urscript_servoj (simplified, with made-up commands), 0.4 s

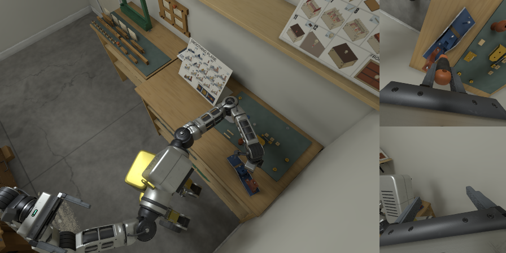R joints 58 145 47 70 -38 115 -158, -38 -273 683, 97 6 -24, 8 -99 7, 110. L joints 96 60 -84 114 -87 94 -136, 418 244 187, 11 -2 -99, 19 98 0, 31. Torso joints 436. Base. Camera 314 -164 1321, -23 41 -88, 93 37 -7
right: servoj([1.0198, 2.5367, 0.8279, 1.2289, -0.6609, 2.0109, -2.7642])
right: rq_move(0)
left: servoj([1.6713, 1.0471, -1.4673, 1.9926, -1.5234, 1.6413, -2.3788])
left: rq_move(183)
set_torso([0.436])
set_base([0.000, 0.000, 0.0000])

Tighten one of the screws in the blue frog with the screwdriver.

right: servoj([1.0154, 2.5409, 0.8283, 1.2204, -0.6618, 2.0122, -2.7683])
left: servoj([1.7329, 0.9985, -1.5256, 1.9810, -1.5280, 1.6920, -1.6203])
left: rq_move(254)
set_torso([0.435])
set_base([0.000, 0.000, -0.0003])
